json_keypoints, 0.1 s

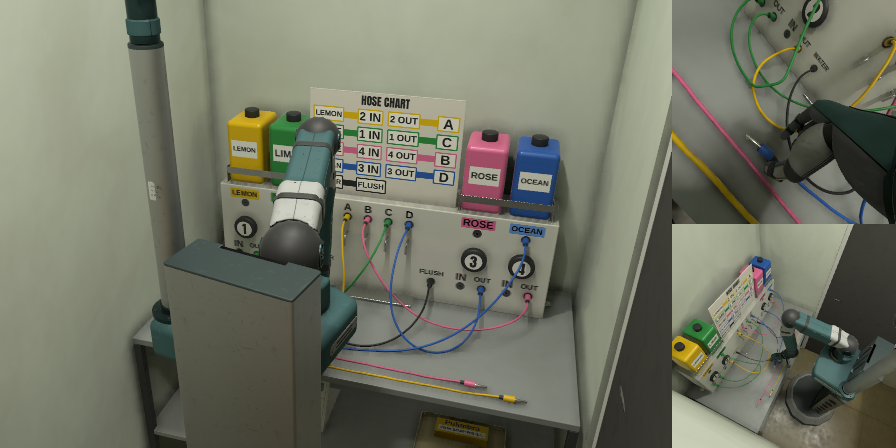R 415 141 42, 0 -2 -100, 93 36 0, 27, tips 16 18 124, 15 76 125, 7 44 74. Base. Camera -816 -519 1072, 80 39 -45, 45 -89 1
{"arm": {"points": [414.4, 143.2, 162.1, 393.0, 132.4, 42.2, 436.8, 149.2, 42.0], "thumb": [15.6, 17.8, 124.1], "index": [15.4, 75.8, 125.2], "middle": [6.6, 43.6, 74.0]}, "base": [0.0, 0.0, 0.000]}

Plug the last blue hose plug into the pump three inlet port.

{"arm": {"points": [413.4, 143.7, 159.0, 392.1, 134.7, 38.9, 436.1, 151.1, 39.0], "thumb": [15.8, 17.6, 124.8], "index": [15.5, 76.4, 125.3], "middle": [6.6, 43.6, 74.1]}, "base": [0.1, 0.0, 0.001]}
